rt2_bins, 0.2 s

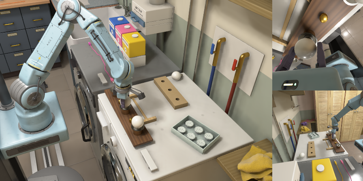R 447 -157 102, -1 0 -100, -62 -78 1, 61. Base. Camera 134 -1005 883, 32 72 -61, 91 -41 0

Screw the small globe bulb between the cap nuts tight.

0 137 124 128 129 127 214 39 128 128 128
